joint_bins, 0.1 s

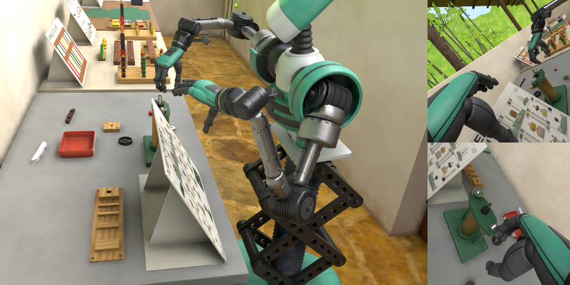R joints 142 79 -121 128 97 -58 12, 434 -207 1031, -1 2 -100, 80 60 0, 46, tips 15 16 124, 23 77 125, 6 78 125, -10 40 66, -21 39 59. L joints 30 27 25 129 92 -94 -20, 410 206 1118, 31 -52 -80, -41 69 -60, 96, tips 15 12 123, 21 -106 124, 4 -106 125, -13 -107 122, -28 -104 102. Torso joints 230. Base. Camera 578 1174 1536, -20 -86 -46, -98 19 7

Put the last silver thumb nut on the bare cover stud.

118 134 126 118 147 127 78 123 128 128 128 128 128 128 128 128 128 128 128 128 128 128 128 128 128 128 128 128 128 128 255 128 128 128 128 128 128 128 128 128 128 128 128 128 128 128 128 128 128 128
